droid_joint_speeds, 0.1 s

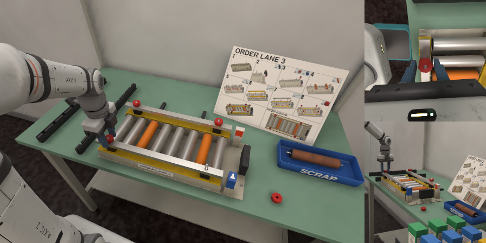R joints -25 -2 127 0 55 -73, 378 145 106, 0 0 -100, 99 13 0, 39. Torso joints 387. Base. Camera 68 -235 616, 66 25 -71, 36 -93 1

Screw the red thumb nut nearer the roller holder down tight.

[0.00, 0.00, 0.01, 0.00, 0.00, -2.09, 0.65, 0.000, 0.000, 0.000, 0.00]
